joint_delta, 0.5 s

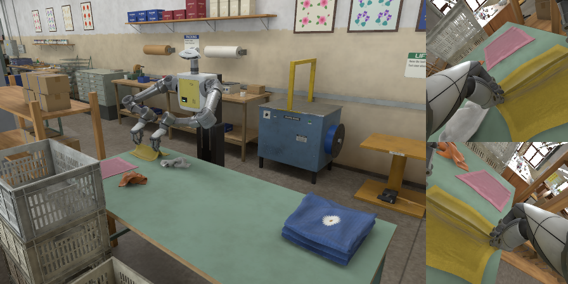R joints 48 50 -79 129 16 -84 94, 537 -130 866, 1 0 -100, 100 0 1, 2, tips 16 36 135, 25 53 135, 6 56 136, -11 52 132. L joints 59 44 -91 126 19 -86 105, 537 74 864, 2 0 -100, -100 0 -2, 1, tips 16 -38 135, 24 -54 136, 6 -56 136, -11 -52 132. Torso joints 749. Base. Camera 1750 1651 1600, -71 -62 -33, -65 76 -1

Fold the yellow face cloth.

R517514509543448463509498t505536484i495482491m500489494r500501500 L523510511543460445508499t505464484i496520491m500510495r500500500 B500500500
